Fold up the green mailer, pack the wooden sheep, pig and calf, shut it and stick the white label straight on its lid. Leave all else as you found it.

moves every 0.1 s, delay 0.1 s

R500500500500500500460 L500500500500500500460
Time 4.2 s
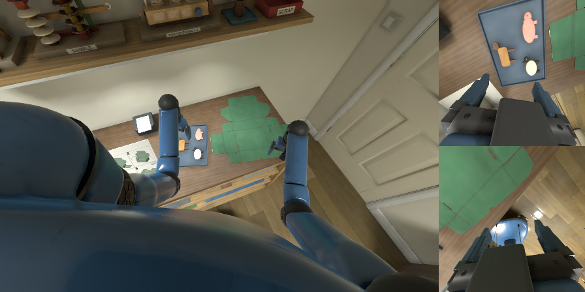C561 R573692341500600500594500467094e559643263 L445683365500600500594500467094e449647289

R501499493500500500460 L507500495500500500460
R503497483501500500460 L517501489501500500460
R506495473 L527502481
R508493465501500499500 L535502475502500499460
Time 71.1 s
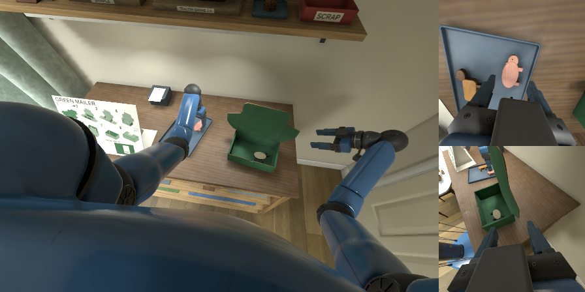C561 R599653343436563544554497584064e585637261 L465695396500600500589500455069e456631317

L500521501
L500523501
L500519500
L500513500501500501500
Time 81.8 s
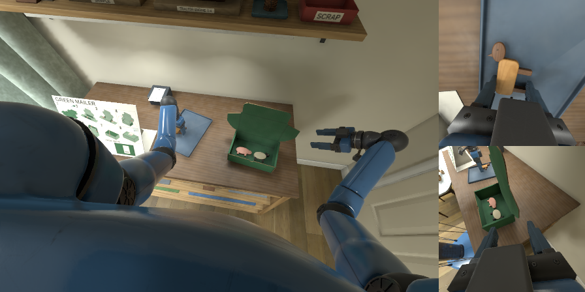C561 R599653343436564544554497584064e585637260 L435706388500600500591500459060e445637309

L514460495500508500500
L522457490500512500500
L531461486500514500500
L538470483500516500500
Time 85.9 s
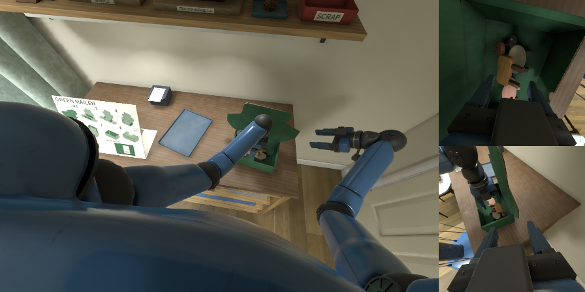C561 R599654344436563544554497584064e585637261 L542693351501600500469500405072e485637294

R496505503 L481461503498498492500
R496505504 L467472508498497487500
R496505504 L458481511497496484500
R495505504 L456484512497495483500
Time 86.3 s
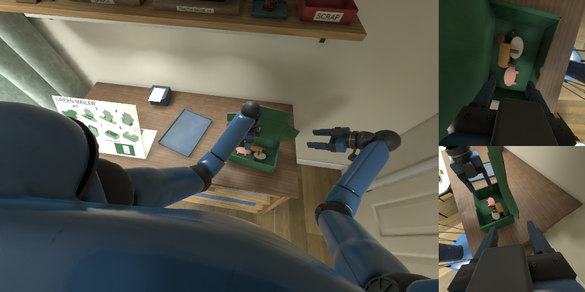C561 R597657346436563544554497584064e584638261 L529677354519598498474503404064e473642293

R496505504 L456485512497495483500
R498505503 L457485512497496483500
R499504502 L458484513497496483500
R498504502 L459484514497495483500
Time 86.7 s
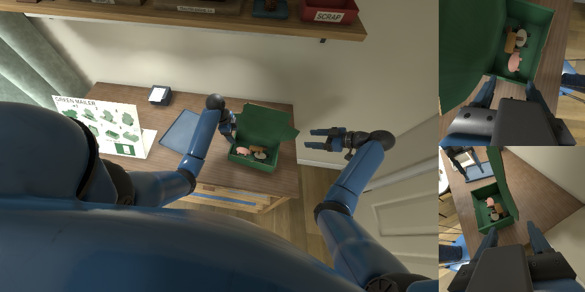C561 R596659347436563544554497584064e584638261 L513671359541591496481505402064e464645291

R498504502500501500500 L465483518497495482500
R498503502 L475484523497495481500
R498502502 L493486529497495482500
L508489532497496484500
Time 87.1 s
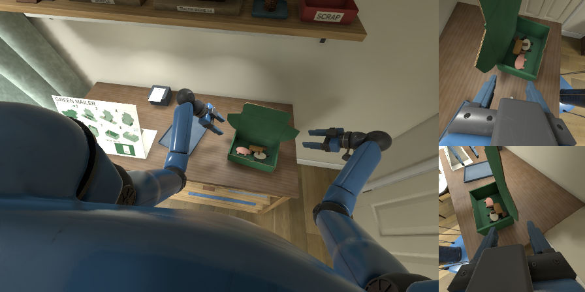C561 R595660348437563544555497584064e583638261 L500663369568573497490504401064e454644295

R500501501 L513492527498497488500
R500501501 L512495519499497492500
L506497509
hold
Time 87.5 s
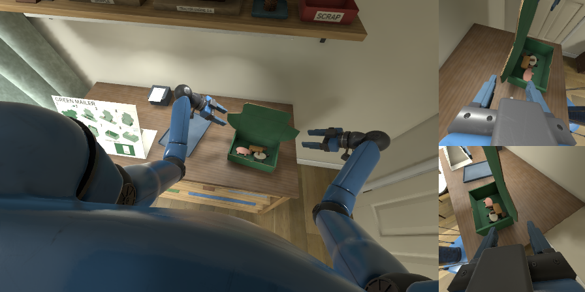C561 R595661348437563544555497584064e582638261 L504661378577564498495503400064e453642301

hold
L500500499
hold
hold
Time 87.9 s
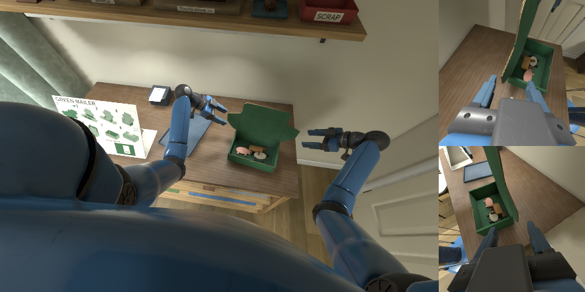C561 R595661348437563544555497584064e583638261 L504661378577564498495503400064e453641302

hold
hold
R500499499
hold
R500499499
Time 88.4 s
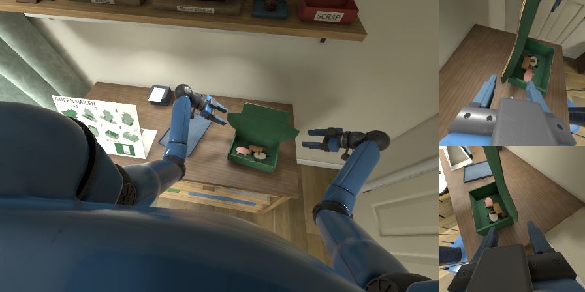C561 R595661348437563544555497584064e582638261 L504661378577564498495503400064e453641301

hold
hold
R492506504 L505506500
R484512509 L510511500500500499500
R480514511 L512514499
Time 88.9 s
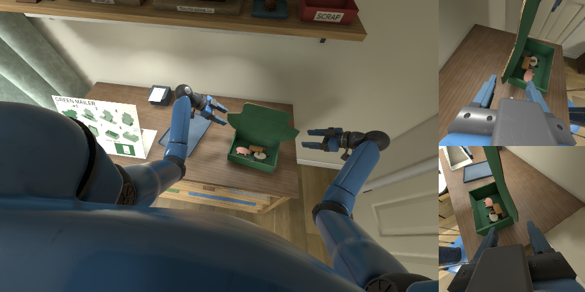C561 R592662349436563544555497584064e581639261 L505663378577564498495503400064e454642301

R481514511500499500460 L512514500500500500460
R482513510500499500460 L511513500500500500460
R485511509500500500460 L509510500500500500460
R491507504500500500460 L505506499
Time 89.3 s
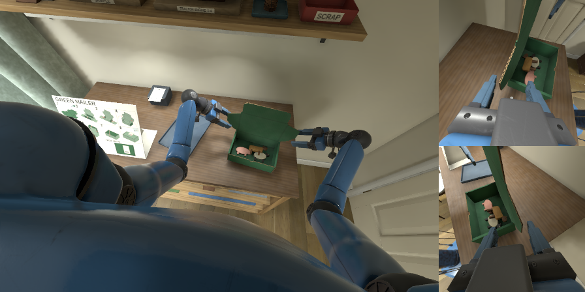C561 R585668353436563543554497584062e578639262 L510668378577563498494503400064e455642301

R497502501501500500460 L502502499500500500460
R500499500500500500467 L500500499500500500465
R500499499500501500500 L500499499501499500500
R499499498500505500500 L500499499501495500500
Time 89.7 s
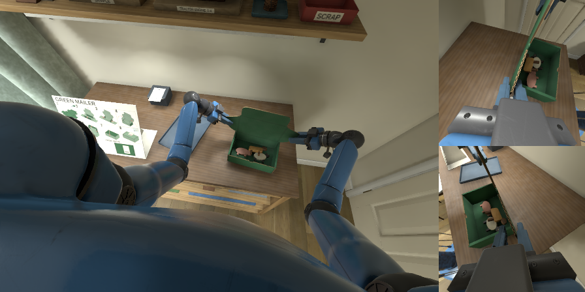C561 R583669355436563544554497584021e577639262 L511670378577563498495503400007e456642300

R497500497500510500500 L500499497500490499500
R496500496500514500500 L500499494500485499500
R496500495501517500500 L501499493500483500500
R495500495501518500500 L502499493500482500500
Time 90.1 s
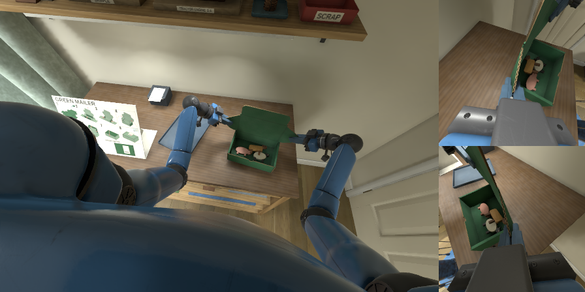C561 R582670353444563553567497574006e571645254 L511670376577563511512503401006e455646290

R494500496500518501500 L502500493500482500500
R494500496500518501500 L502501493500482499500
R494500497501518500500 L503501494500482499500
R493500497501518500500 L503500494500482499500
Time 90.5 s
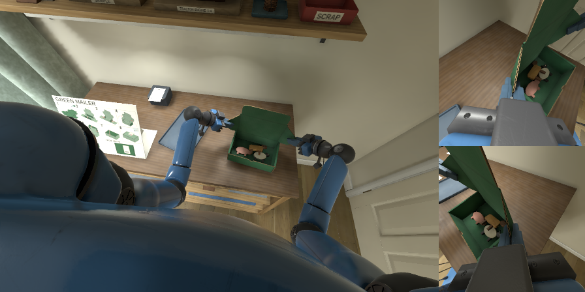C561 R580670351460562567585498553006e563649243 L512670373572562531538503408006e454650277

R493500497501518501500 L504500493500482499500
R493500497501518501500 L504500493501482499500
R493500497501517500500 L504500493501483499500
R493501498501517500500 L505500494501483499500
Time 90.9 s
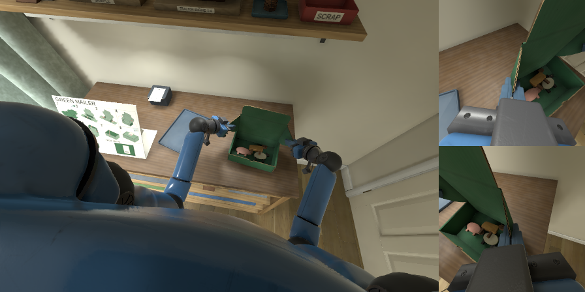C561 R577670350477562575595498531006e558651235 L513670371563561548559502420006e453651268

R493501499501518501500 L505500495500483499500
R493500500501518501500 L505500496500483499500
R493500500500517501500 L506500496500482499500
R493500500501517501500 L506500496500482499500
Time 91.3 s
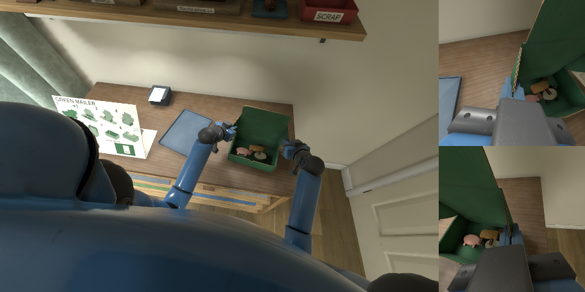C561 R574670350500560580600498501006e553652227 L515670369546560565581502441006e452652261

R493501500502518501500 L506500496501483499500
R493501500502517501500 L506501496501483498500
R494501500502517501500 L506501496501483498500
R494502500503516500500 L506501496502484498500
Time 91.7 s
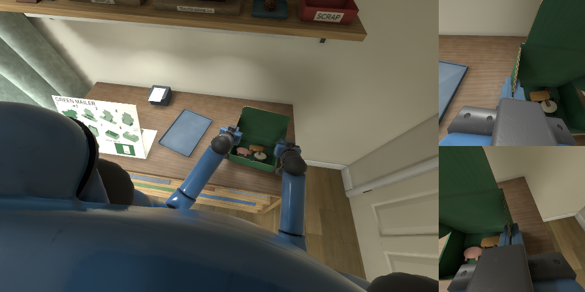C561 R572670350519559579597500477006e552652226 L518670367530559575592501462006e452652261

R494502500504514500500 L504502496504486497500
R496505496509508498500 L501504493509493496500
R498507491514501495500 L497506491514500495500
R499509488516497494500 L495508490517503495500
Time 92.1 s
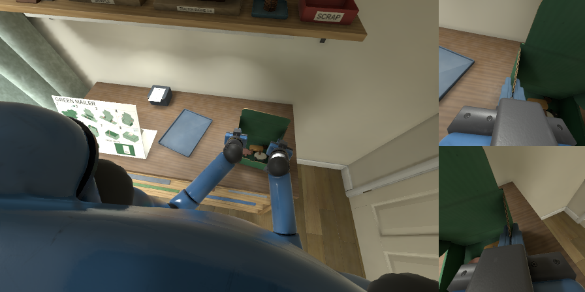C561 R569671349535552578591502459006e552652224 L519671365518552584598499480006e452652260

R499509488516495493500 L494508490517505496500
R501509490515493492500 L494509492516507498500
R502509492513493492500 L494510495515507499500
R502507494510494493500 L495508497512506499500
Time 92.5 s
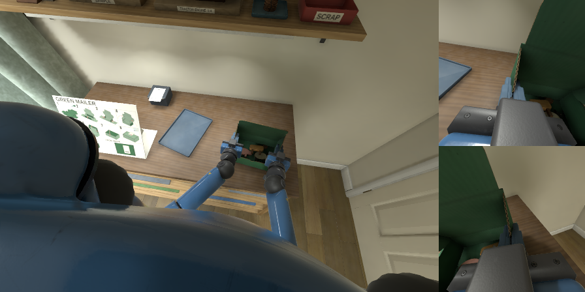C561 R569675344531525592595500468006e552651211 L517675361529525592596500470006e442651252

R500506496507495495522 L497507497508505500500
L498504497504502500500
L499501498
R500499500
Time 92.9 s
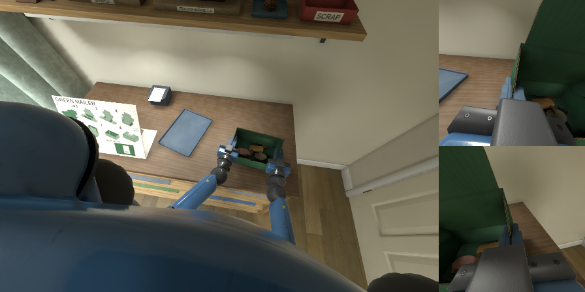C561 R569678343526516595597498474006e552650209 L516677360534515593594503465006e441651250

R500500500
hold
R500500498
R496498486
